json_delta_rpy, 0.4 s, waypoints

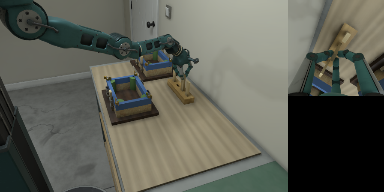R 728 207 142, 22 4 -97, -98 2 -22, 12, tips 0 -16 152, 11 6 151, -12 7 151. Base. Camera 202 -697 709, 26 79 -56, 95 -32 -2

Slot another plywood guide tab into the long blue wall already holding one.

{"arm": {"position": {"x": -0.5, "y": -0.3, "z": 48.0}, "rotation": {"roll": 0.0, "pitch": -0.1, "yaw": 0.0}, "grip": 0.00, "thumb": {"thumb_x": 0.0, "thumb_y": 7.5, "thumb_z": -3.7}, "index": {"index_x": -1.5, "index_y": -3.0, "index_z": -1.1}, "middle": {"middle_x": 2.0, "middle_y": -4.5, "middle_z": -2.0}}, "base": {"forward": 0.1, "left": 0.0, "turn_left": 0.0}}
